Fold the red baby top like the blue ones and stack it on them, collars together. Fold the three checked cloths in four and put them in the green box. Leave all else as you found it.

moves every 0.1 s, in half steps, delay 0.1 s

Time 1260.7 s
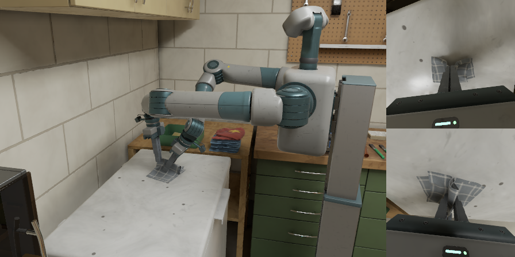C518 R469663597450584520463500407017e529552645 L461653601513599495536500593002e476565525

R502498500500500500492
hold
R502496500500500500497
hold
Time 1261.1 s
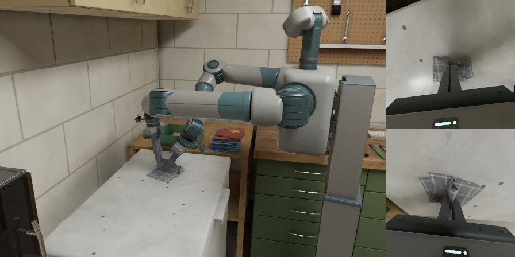C518 R469663597450584520463500407008e529552645 L461653601513599495536500593002e476565525

hold
hold
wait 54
L504498499500500500510
L504498499500500500507
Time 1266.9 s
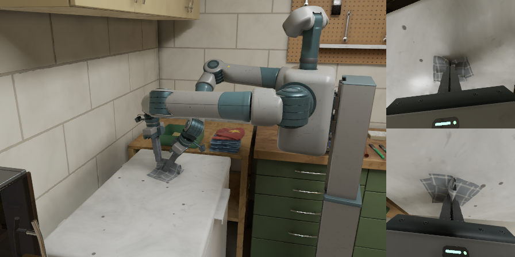C518 R469663597450585520463500407003e529552645 L461653601513599495536500593002e476565525

hold
L502496500500500500506
hold
L500492500500500500506
